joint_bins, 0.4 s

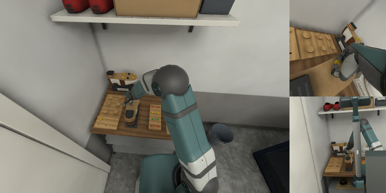R joints -35 35 110 -2 0, 520 343 127, 0 0 -100, 82 58 0, 6, tips 19 32 107, 18 61 109, 6 44 70. Torso joints 652. Base. Head 5 50. Camera 17 179 813, 64 6 -77, 9 -100 0

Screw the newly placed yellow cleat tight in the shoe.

128 128 128 128 128 30 124 122 130 130 136 130 128 128 128 128 128 128 128 128 128
